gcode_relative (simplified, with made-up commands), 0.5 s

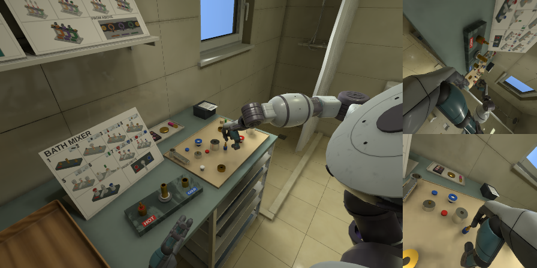R 697 -337 866, 0 0 -100, 92 -40 0, 26, tips 24 25 133, 25 91 135, 9 54 93. L 503 179 972, 7 -85 52, -45 44 78, 119, tips 21 14 152, 30 -130 154, 6 -130 154. Base. Camera 236 388 1504, 56 -61 -56, -75 -67 -1

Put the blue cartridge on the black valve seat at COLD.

T1 G91 G1 X12.4 Y-3.3 Z3.0 A0.0 B0.0 C0.0 S18.7
T1 M100 (thumb) 0.0 7.1 0.0
T1 M100 (index) 0.0 -4.7 0.1
